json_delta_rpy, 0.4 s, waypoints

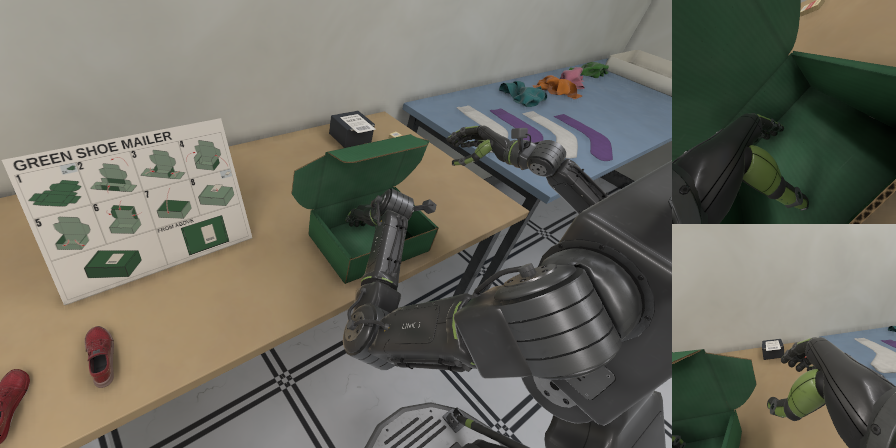R 524 -254 996, 58 47 -66, 79 -51 34, 59, tips 15 14 124, 21 87 126, 4 90 125, -12 88 122, -28 90 108. L 523 -3 796, 1 0 -100, -95 31 -1, 96, tips 15 12 123, 21 -106 124, 4 -106 125, -12 -107 122, -28 -103 103. Base. Camera -10 579 1516, 57 -49 -66, -57 -81 12

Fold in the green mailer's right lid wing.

{"right": {"position": {"x": 52.4, "y": -12.3, "z": -40.0}, "rotation": {"roll": 14.5, "pitch": 0.5, "yaw": -8.3}, "grip": 0.69, "thumb": {"thumb_x": 0.0, "thumb_y": -8.2, "thumb_z": -0.1}, "index": {"index_x": 0.0, "index_y": 0.0, "index_z": -1.0}, "middle": {"middle_x": 0.1, "middle_y": -3.3, "middle_z": 0.0}, "ring": {"ring_x": 0.0, "ring_y": -0.5, "ring_z": 0.0}, "little": {"little_x": 0.1, "little_y": -0.4, "little_z": 0.1}}, "left": {"position": {"x": -2.3, "y": 1.4, "z": -7.8}, "rotation": {"roll": 0.4, "pitch": 1.8, "yaw": -0.3}, "thumb": {"thumb_x": -0.5, "thumb_y": -0.1, "thumb_z": -0.2}, "index": {"index_x": 0.0, "index_y": 0.0, "index_z": 0.1}, "middle": {"middle_x": 0.9, "middle_y": 2.3, "middle_z": 1.2}, "ring": {"ring_x": 0.1, "ring_y": 0.6, "ring_z": 0.0}, "little": {"little_x": -0.3, "little_y": -2.1, "little_z": -0.9}}, "base": {"forward": 0.7, "left": 0.1, "turn_left": 0.0}}
